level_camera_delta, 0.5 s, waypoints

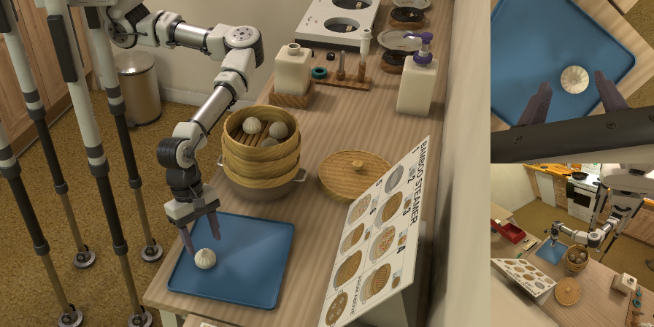R -120 897 807, 19 95 -26, -79 0 -61, 60. Base. Camera 972, -2 64 77, 100 3 0

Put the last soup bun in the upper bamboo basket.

R499547501500500499500 B500500500
